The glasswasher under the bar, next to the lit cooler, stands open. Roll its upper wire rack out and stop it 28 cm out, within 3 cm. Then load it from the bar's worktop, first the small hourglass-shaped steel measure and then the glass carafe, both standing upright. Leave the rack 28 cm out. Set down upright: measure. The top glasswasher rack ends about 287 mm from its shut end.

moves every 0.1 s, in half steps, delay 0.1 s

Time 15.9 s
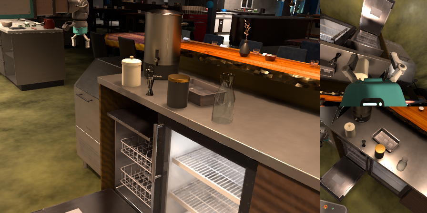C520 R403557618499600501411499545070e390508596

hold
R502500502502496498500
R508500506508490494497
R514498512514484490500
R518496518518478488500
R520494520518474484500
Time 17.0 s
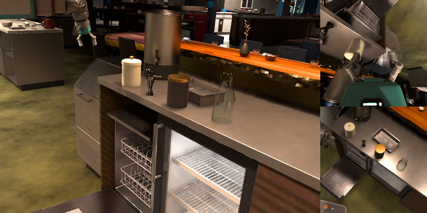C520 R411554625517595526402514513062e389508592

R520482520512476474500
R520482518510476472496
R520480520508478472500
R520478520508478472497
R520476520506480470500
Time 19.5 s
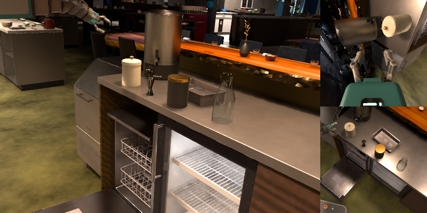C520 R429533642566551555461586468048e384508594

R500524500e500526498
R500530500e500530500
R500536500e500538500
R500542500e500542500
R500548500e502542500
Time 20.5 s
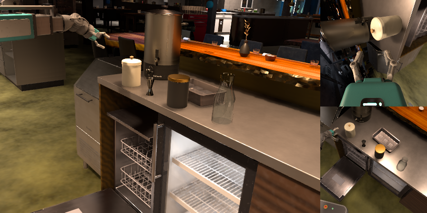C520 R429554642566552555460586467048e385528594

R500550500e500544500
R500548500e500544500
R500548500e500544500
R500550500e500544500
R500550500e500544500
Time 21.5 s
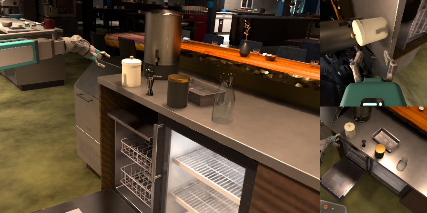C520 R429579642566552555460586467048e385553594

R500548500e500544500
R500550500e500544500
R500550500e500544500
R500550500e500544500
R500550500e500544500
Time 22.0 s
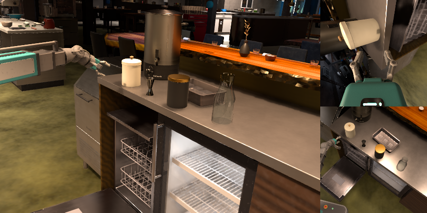C520 R429592642566552555460586467048e385565594

R500550500e500544500
R500550500e500544500
R500548500e500544500
R500550500e500544500
R498552500e500544500
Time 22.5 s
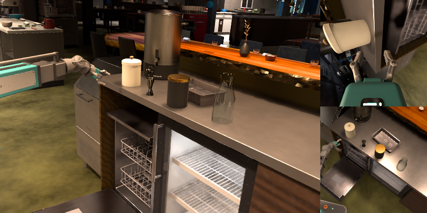C520 R429604642566552555460586467048e385578594

R500552500e500544500
R500550500e500544500
R500548500e500544498
R500550500e500544500
R500550500e500544500
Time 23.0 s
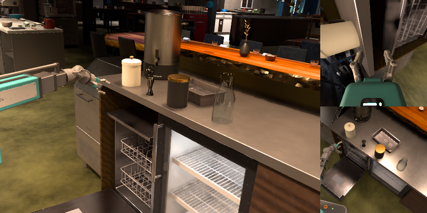C520 R429616642566552555460586467048e385590594

R500550500e500544500
R500548498e500544498
R500542498e498544498
R500536500e498542498
R500528500e498532500
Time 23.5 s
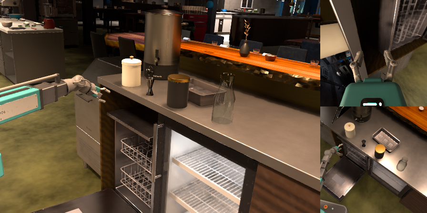C520 R429629642567550555461586468048e384605594

R500518500e500520500
R500512500e500512500
Re500508500
hold
hold
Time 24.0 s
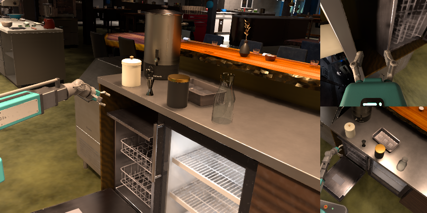C520 R429633642567550555461586468048e384608594

R500500500
R500504500
R500510500e500512498
R500518500e500520498
R500526500e500526498
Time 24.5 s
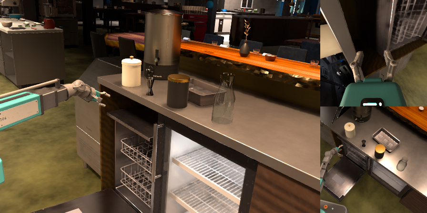C520 R429634642567550555461586468048e384609594

R500532500e500534498
R500538500e500538500
R500542500e500542500
R500548500e500544500
R500554500e502544502
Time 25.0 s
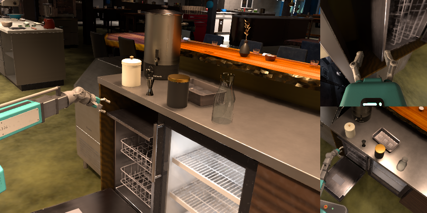C520 R429645642566551555461586468048e384621594

R500556500e502544502
R500552500e502544500
R500552498e500544500
R500550498e500544498
R500552500e500544500
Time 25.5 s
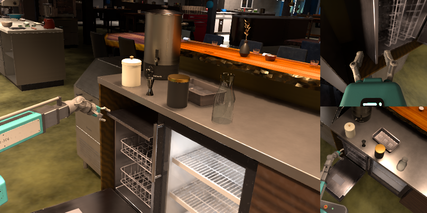C520 R429657642566552554460585467048e385631594

R500550500e500544500
R500550500e500544500
R498550500e500544500
R498550500e500544500
R500550500e500544500
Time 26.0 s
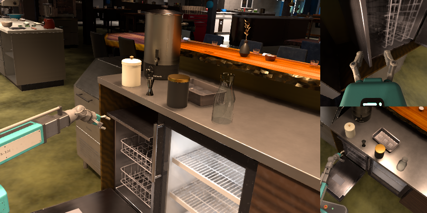C520 R429670642566552555460586467048e385643594

R500552500e502544500
R500550500e500544500
R500548500e500544500
R500550500e500544500
R500552500e502544500
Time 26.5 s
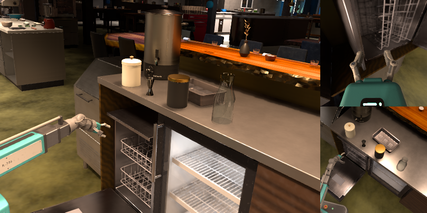C520 R429682642566552555460586467048e385656594

R500552500e502544500
R500550500e500544500
R500550500e500544500
R500550500e500544500
R500550500e500544500
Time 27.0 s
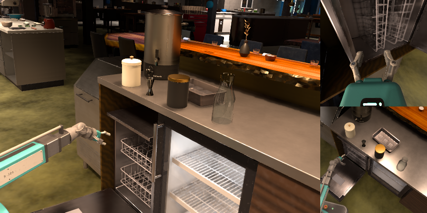C520 R429695642566552555460585467048e385668594

R500548500e500544498
R500550500e500544500
R500550500e500544500
R500550500e500544500
R500552500e500544500
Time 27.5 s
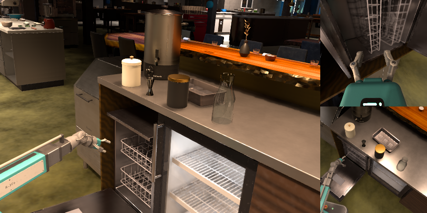C520 R429707642566552555460586467048e385681594

R500550500e500544500
R500548500e500544498
R500550498e500544498
R500550500e500544500
R500544500e500544498
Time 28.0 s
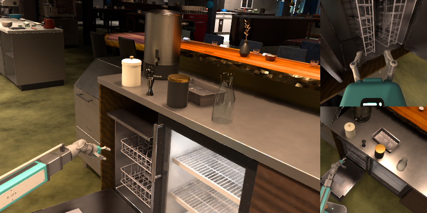C520 R429720642566552555460586467048e385693594

R500538500e498544498
R500530500e498534498
R500520500e500522498
R500512500e500512500
Re500506498
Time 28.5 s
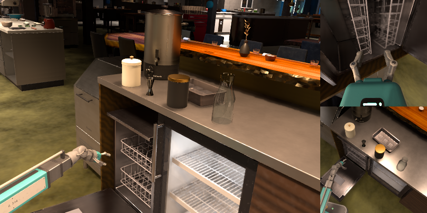C520 R429728642567550555461586468048e384703594

hold
hold
hold
R518500514
R540498530
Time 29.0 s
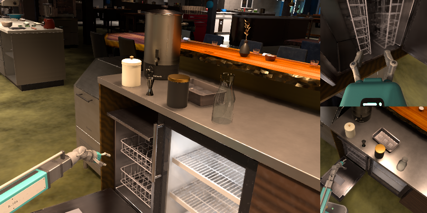C520 R429728642567550555461586468048e384704594

R564498550502500498500
R580498562
R588498568
R586498568
R584498564
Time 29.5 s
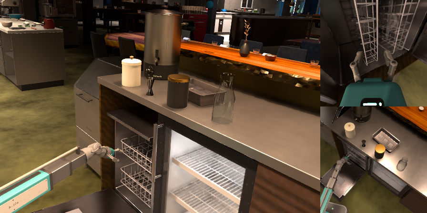C520 R449728657567549556462587469048e400704608

R578502560
R566510552496500506500
R554520542490500510500
R540522532488500512500
R530524526490500512500
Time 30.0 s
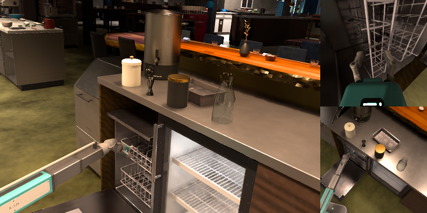C520 R467731672564555553458583465048e420704625

R522518518492500510500
R514512512494500508500
R506506504
hold
R500500500
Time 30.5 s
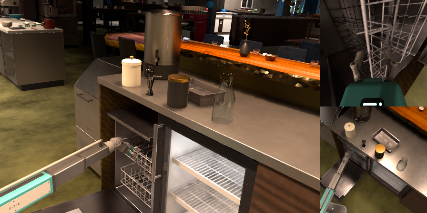C520 R471735675560562550452578460048e427704631

R500498500500500500460
R500498500500500500460
R500498500500500500460
R500498500500500500460
R500500500500500500463
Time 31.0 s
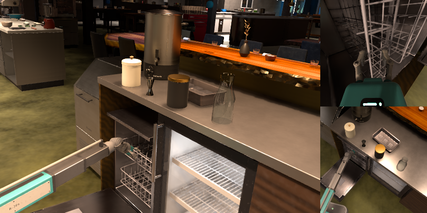C520 R472735675560562550452578460032e427704631

hold
hold
hold
hold
hold
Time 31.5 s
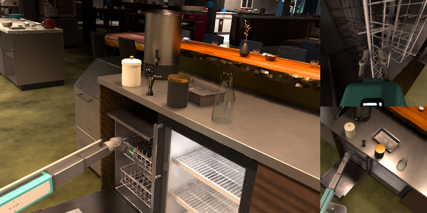C520 R471734675560562550452579461017e427704631

hold
hold
R492504492
R480504484
R468504472
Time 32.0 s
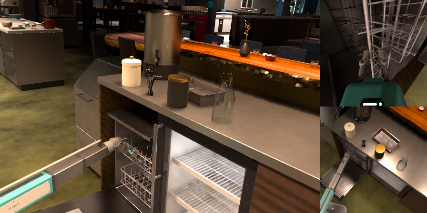C520 R470734674560562550452579461017e427704630

R458504464
R446504454
R438504448498500502500
R434504444
R432504444
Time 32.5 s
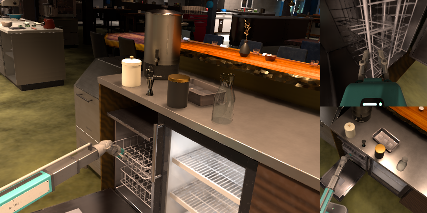C520 R456734663560562550452578461017e415704620

R432504444
R432504444
R432504444
R432504444
R434504444
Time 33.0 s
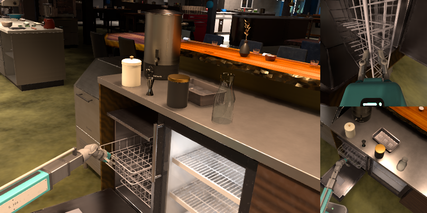C520 R438734648561562550452578461017e397704604

R434504446
R440504450
R448504456
R456504464
R464504470
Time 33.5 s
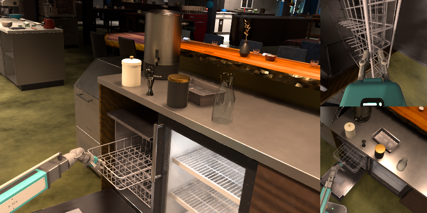C520 R422734635561562550452578461017e382704590

R474504478
R482504484
hold
hold
hold
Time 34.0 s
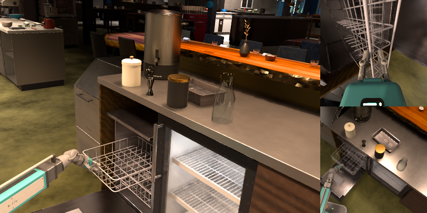C520 R416734630560562550452578461017e376704584

R500502502500500500500
hold
hold
hold
R502502502500500500531
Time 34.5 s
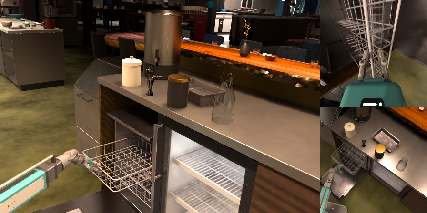C520 R416734630561562550452578461017e376704584

hold
hold
hold
hold
hold
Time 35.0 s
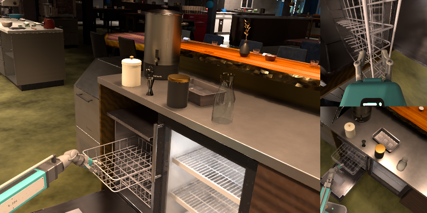C520 R417734630560562550452578461040e376704584

hold
hold
hold
hold
R500498500
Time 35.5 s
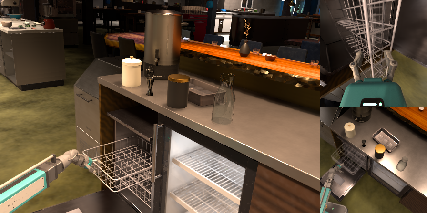C520 R417734630560562550452578461048e376704584

R500494500e500494500
R500484500e500484500
R500474500e500474500
R500466500e500466500
R500458500e500460498
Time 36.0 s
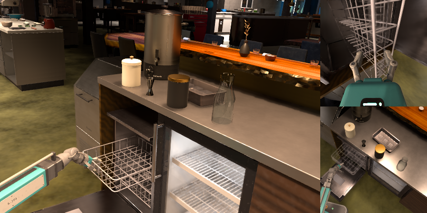C520 R417730630561562550452578461048e376701584

R500452500e498456498
R500444500e496456496
R500442500e496456496
R500446498e498456496
R500450498e500456498
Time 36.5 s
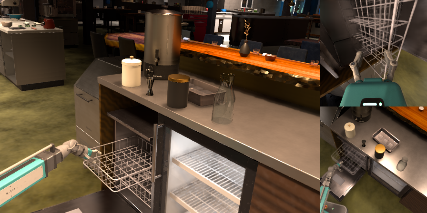C520 R417717630561560551453580462048e376689584

R500450500e500456500
R500448500e498456500
R500448500e498456500
R500448500e500456500
R500448500e500456500
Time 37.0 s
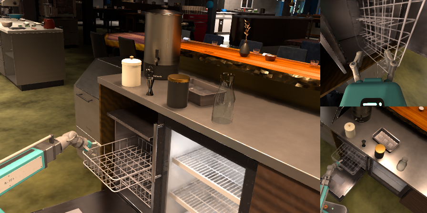C520 R417705630561561551453580462048e375676584

R500448500e500456500
R500448500e500456500
R500448500e500456500
R500450500e500456500
R500448500e500456500
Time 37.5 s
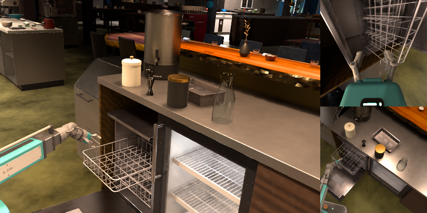C520 R416691630561561551453580462048e376661584

R500448500e500456500
R500448500e500456500
R500450500e500456500
R500450500e500456500
R500450500e500456500
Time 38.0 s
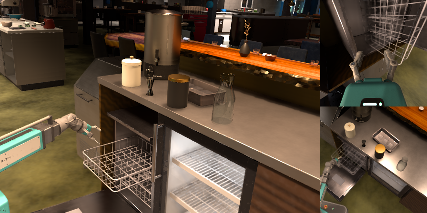C520 R416680630561561551453579462048e376651584

R500448500e500456500
R500452500e500456500
R500458500e502456502
R500466500e502462502
R500478500e502476500
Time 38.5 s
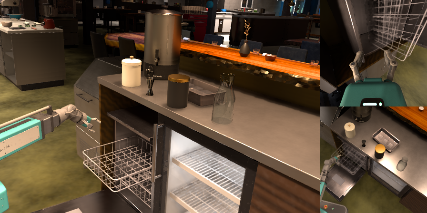C520 R416668630561562550452579461048e376639584

R500490500e500490500
hold
hold
hold
R500498500
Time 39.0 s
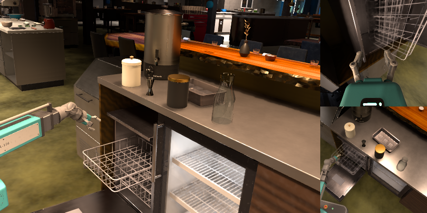C520 R416666630560562550452578461048e376636584

R500492500e500492500
R500482500e500482500
R500472500e500472500
R500464500e500464500
R500456500e500460500
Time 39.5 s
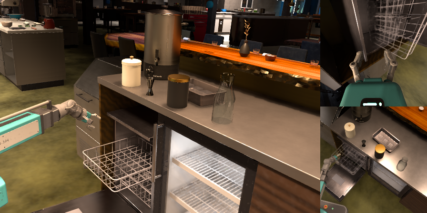C520 R416662630561562550452578461048e376632584

R500448500e498456498
R500442500e496456496
R500444500e498456498
R500448500e498456498
R500450500e500456500
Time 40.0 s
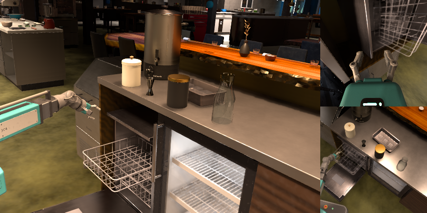C520 R416649630561560551453580462048e375620584

R500448500e500456498
R500448500e500456498
R500448498e500456498
R500448498e500456498
R500448500e500456500
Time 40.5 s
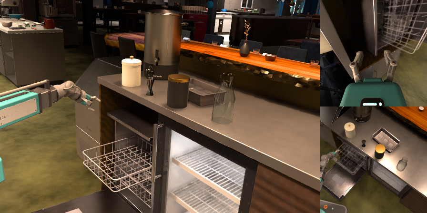C520 R416636630561560551453580462048e375608584

R500448500e500456500
R500448500e500456500
R500450500e500456500
R500450500e500456500
R500448500e500456500
